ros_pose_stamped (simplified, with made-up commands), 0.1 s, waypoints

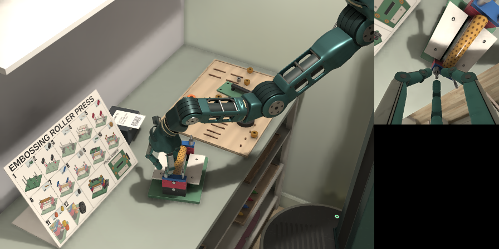R 625 255 131, -1 1 -100, -100 6 1, 22, tips 0 -20 152, 17 10 152, -17 10 152. Base. Camera 451 1415 1303, 7 -76 -65, -99 -10 1
pose: {position: {x: 0.6255, y: 0.2547, z: 0.1309}, orientation: {x: -0.684, y: 0.729, z: 0.006, w: 0.001}}
gripper: {position: 0.0219}
thumb: {thumb_x: 0.0000, thumb_y: -0.0195, thumb_z: 0.1519}
index: {index_x: 0.0166, index_y: 0.0096, index_z: 0.1522}
middle: {middle_x: -0.0166, middle_y: 0.0096, middle_z: 0.1524}
base: {forward: 0.0000, left: 0.0000, turn_left: 0.000}

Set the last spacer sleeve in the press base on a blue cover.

pose: {position: {x: 0.6257, y: 0.2451, z: 0.1451}, orientation: {x: -0.682, y: 0.731, z: 0.000, w: 0.001}}
gripper: {position: 0.0170}
thumb: {thumb_x: 0.0000, thumb_y: -0.0163, thumb_z: 0.1509}
index: {index_x: 0.0126, index_y: 0.0076, index_z: 0.1502}
middle: {middle_x: -0.0126, middle_y: 0.0066, middle_z: 0.1504}
base: {forward: 0.0000, left: 0.0000, turn_left: 0.001}
